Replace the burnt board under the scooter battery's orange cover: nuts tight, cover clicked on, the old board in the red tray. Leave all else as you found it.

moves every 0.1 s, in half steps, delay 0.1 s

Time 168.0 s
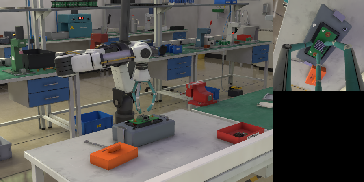C513 R502628702500600500565500424048t500470700i526515699m474515700e417568682

Rt500490502i508505502m492505502
Rt500469505i527515505m473516505
Rt500453503i545526503m455526502
Rt500453498i546526498m454526497
Rt500466495i530517495m470517495
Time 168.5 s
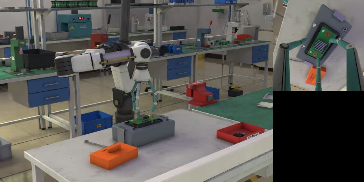C513 R502628702500600500565500424132t500428704i563536704m437536704e417568682

hold
hold
hold
R498500496500518500500t500503500i498499500m502499500e482498505
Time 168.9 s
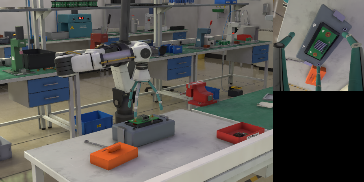C513 R502628702500600500565500424175t500404700i583548700m417548700e417568682

R495502485500536500500t500508500i493496500m507496500
R490504472500560500500t500511500i490494500m510495500
R488504464500578500500t500511499i491495499m509495499
R484506459500590500500t500511499i491495499m508495499
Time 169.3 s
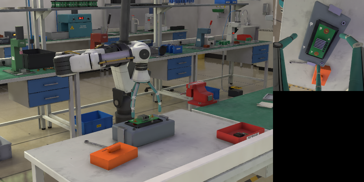C513 R501629699500600501543500410156t500416700i573542700m427542700e415568683

R483506456500594500500t500512500i490495500m509495500
R483506456500596500500t500513500i489494500m510494500
R484506454499598502500t500513500i489494500m510494500
R484506454499598502500t500512500i490494500m510494500e474500512
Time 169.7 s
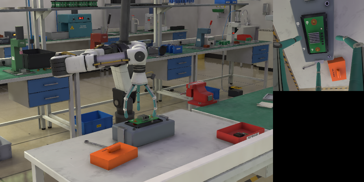C513 R499631692500600501493501400125t500433699i559535699m439535700e411569685

R484506454499598502500t500513500i489494500m510494500
R484506454498598499500t500513500i489493500m510494500
R483506456498598499500t500512500i490494500m510494500
R482506455498598499500t500512500i490494500m510494500
